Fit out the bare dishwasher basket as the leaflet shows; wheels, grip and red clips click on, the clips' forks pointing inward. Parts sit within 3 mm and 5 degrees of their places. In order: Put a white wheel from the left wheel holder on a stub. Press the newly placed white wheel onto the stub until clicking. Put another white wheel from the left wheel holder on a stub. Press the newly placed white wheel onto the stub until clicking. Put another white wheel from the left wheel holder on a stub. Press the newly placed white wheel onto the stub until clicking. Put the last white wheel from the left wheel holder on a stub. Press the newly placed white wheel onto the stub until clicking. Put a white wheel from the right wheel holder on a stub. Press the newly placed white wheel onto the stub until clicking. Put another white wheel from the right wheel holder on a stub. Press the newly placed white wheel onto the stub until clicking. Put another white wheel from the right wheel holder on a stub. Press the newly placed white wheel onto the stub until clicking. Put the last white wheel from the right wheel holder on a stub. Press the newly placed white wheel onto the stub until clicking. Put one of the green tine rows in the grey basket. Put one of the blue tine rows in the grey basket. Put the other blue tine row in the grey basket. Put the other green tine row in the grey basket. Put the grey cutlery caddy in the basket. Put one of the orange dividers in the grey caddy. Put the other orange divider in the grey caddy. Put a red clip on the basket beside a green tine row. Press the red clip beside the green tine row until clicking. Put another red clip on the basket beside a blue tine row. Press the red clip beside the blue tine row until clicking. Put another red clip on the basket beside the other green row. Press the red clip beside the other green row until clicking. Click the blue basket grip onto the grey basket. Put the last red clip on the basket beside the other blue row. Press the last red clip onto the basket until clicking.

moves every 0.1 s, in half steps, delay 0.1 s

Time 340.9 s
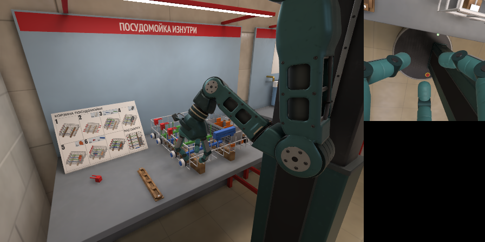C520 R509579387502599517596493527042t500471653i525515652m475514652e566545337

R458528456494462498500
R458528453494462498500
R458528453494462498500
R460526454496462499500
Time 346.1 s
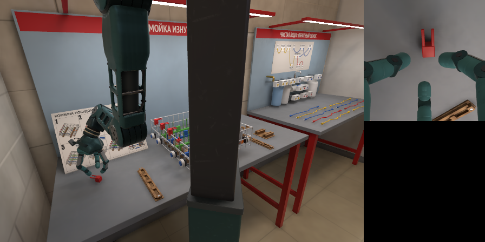C520 R409605413500600500571500571042t500471653i525515652m475514652e462545375

hold
hold
hold
hold
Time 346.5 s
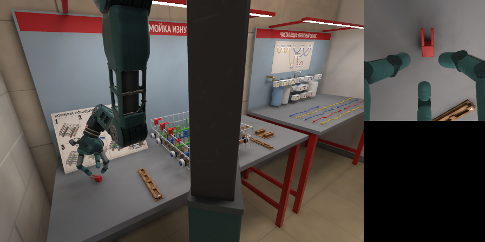C520 R408605414500600500571500571042t500471653i525515652m475514652e462545375

hold
hold
R502500504
R507500507500502500500
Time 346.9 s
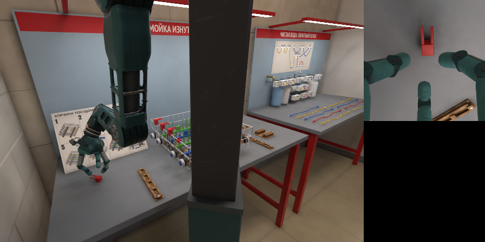C520 R408605414500600500571500571042t500471653i525515652m475514652e462545375

R507500505
hold
hold
hold
